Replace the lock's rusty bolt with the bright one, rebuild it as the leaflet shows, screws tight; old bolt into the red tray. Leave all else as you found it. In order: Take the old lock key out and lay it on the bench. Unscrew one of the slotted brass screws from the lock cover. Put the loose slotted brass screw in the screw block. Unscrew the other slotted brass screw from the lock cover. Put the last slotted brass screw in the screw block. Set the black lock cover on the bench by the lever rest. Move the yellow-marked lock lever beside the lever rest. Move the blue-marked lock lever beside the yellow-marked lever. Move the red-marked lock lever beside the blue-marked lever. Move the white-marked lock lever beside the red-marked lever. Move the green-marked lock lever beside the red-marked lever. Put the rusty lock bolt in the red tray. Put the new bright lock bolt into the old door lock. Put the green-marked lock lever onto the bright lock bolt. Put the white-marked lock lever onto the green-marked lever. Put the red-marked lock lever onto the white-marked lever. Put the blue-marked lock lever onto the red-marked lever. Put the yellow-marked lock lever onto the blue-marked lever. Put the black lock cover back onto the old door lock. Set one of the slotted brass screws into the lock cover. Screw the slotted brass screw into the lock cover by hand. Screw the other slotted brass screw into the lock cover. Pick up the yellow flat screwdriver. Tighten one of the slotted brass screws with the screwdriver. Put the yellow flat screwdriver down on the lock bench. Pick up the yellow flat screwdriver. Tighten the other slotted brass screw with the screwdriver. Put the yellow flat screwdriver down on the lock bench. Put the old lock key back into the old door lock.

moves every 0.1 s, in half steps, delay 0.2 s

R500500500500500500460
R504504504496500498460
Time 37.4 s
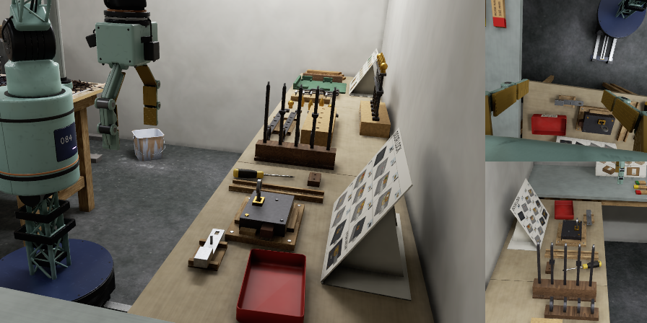C520 R445574486500600500523500597176e388417560

R511508509492498499460
R522514522483496494460
R536524534473492489460
R545530546468488481460
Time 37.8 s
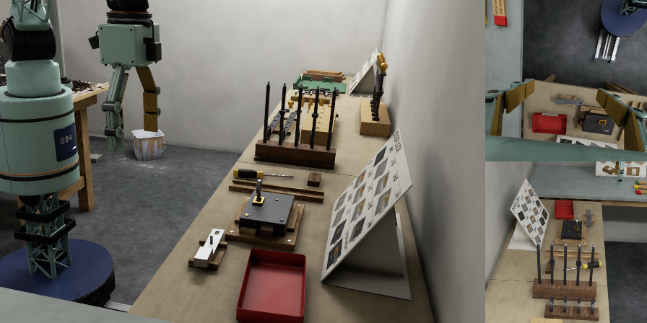C520 R447575487501600496523504597148e388416561

R554534551467486475460
R556538552473484469460
R558536556478484464460
R556538552482486464500
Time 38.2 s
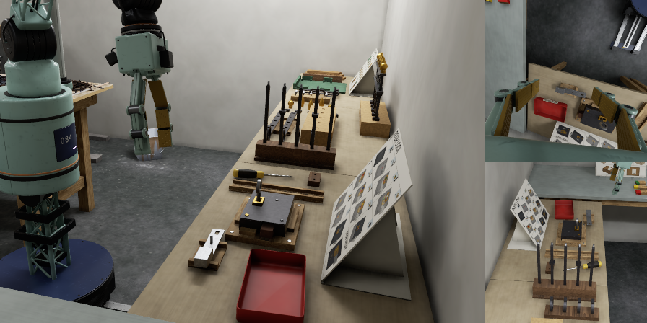C520 R457583497516595475516523596136e390412571

R556538554488486461460
R561544568494488458460
R563542568497488456461
R556540556501490454500
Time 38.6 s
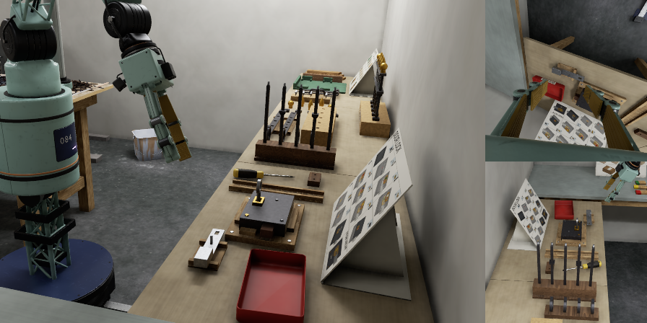C520 R469590508543584466514531594090e394413573

R556538554505490453500
R554536553507490453500
R552536551507492455500
R549536545508494457500
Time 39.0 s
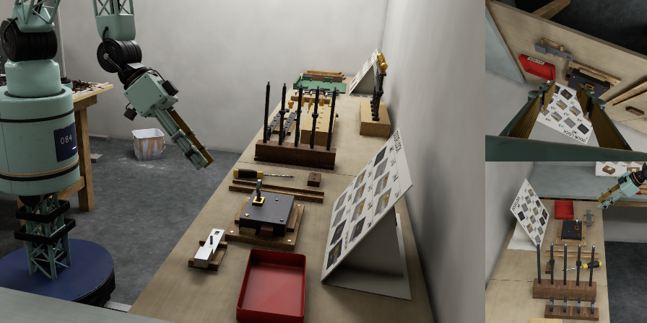C520 R481598520568567469518526595059e405424564

R546534539508494457500
R544534532508496459500
R541536524506496459500
R540538520506498459500
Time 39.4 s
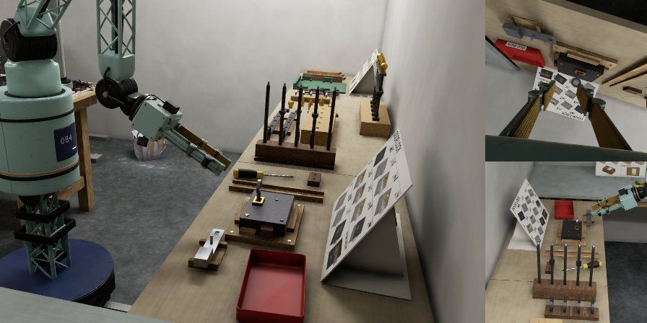C520 R491606529585546473522516596059e419445552

R535540512506498461500
R535540508502498462500
R532540503502498462500
R528536499501498468500
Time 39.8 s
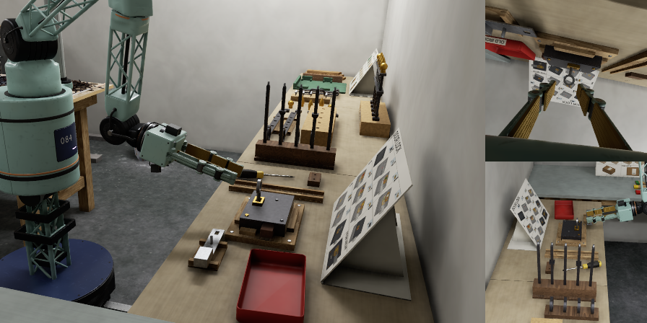C520 R500613533594524476524506597059e433472542

R518526496499500474500
R508516497500500484500
hold
hold
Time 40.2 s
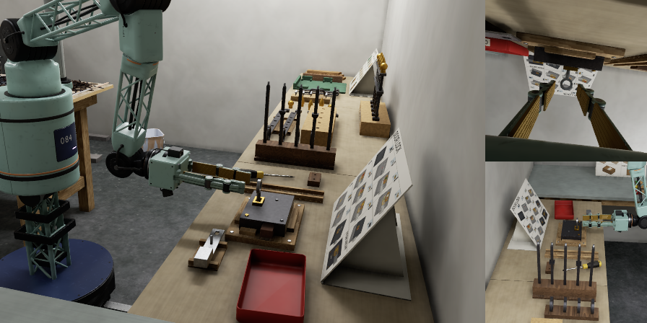C520 R505620533597505476524500597059e441498537

hold
R512502497
R524500496
R532502495
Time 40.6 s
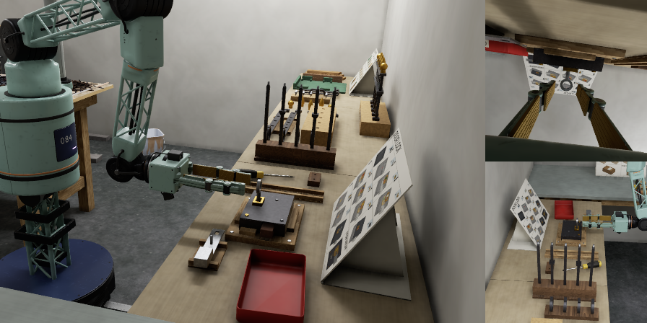C520 R505620533597504476524500597059e442501536

R531502493
R528502495
R522500496
hold
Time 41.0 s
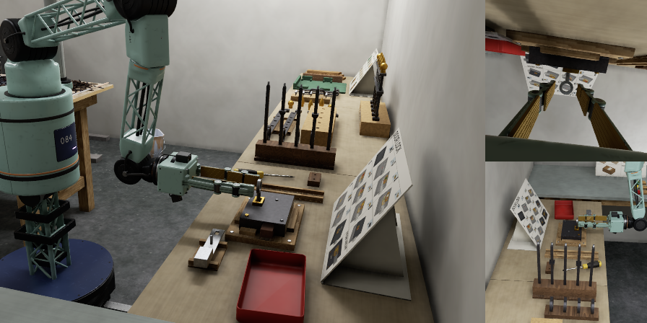C520 R512620531597503477523500597059e444501539

hold
hold
R500500500
R500500500500500500460
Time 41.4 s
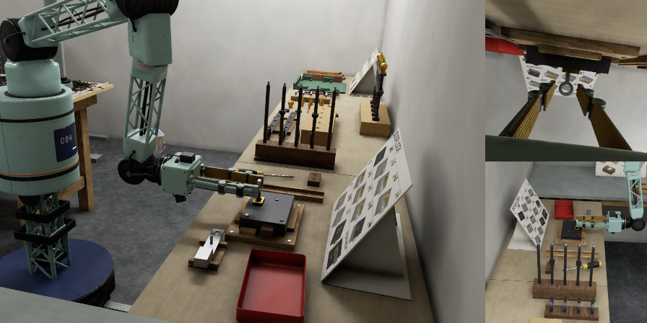C520 R514620531597504476524500597059e445501540

R500500500500500500460
R500500500500500500460
R500500500500500500460
R500500500500500500461
hold
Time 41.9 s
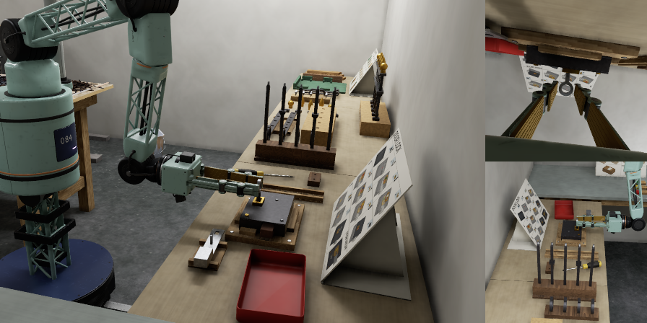C520 R514620531597504476524500597039e445500540

R500498500
R500484500
R500466500
R500448500
R500438500
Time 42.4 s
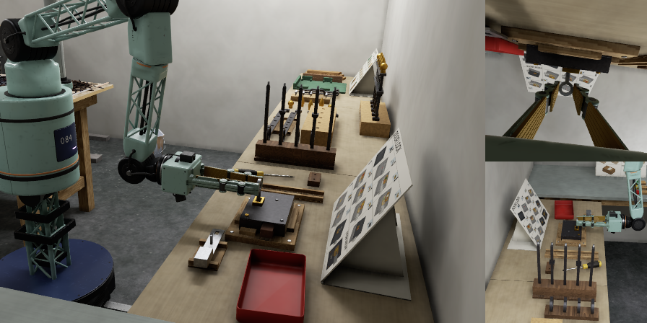C520 R514619531597504476524500597037e444499540

R496440500505502508500
R494450499514502515500
R486474497523506526500
R479496496530510535500
